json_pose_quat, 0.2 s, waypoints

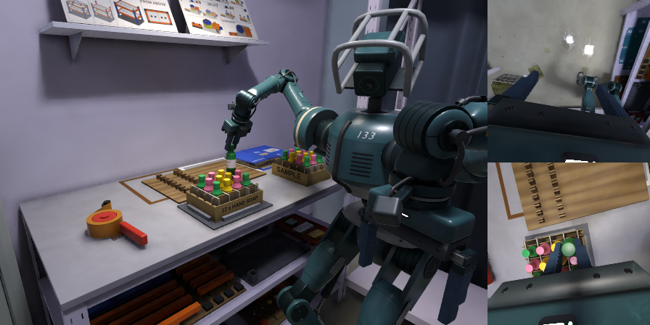R 291 -437 223, 11 -42 -90, -97 -26 0, 23. L 426 406 239, 0 0 -100, 0 -100 0, 110. Base. Camera 774 610 512, -44 -85 -29, -89 46 0
{"right": {"position": [0.291, -0.437, 0.223], "rotation": [0.136, 0.775, -0.592, 0.175], "gripper": 0.023}, "left": {"position": [0.426, 0.406, 0.239], "rotation": [0.000, -1.000, -0.001, 0.000], "gripper": 0.110}, "base": [0.000, 0.000, 0.000]}

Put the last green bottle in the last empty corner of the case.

{"right": {"position": [0.292, -0.438, 0.216], "gripper": 0.020}}
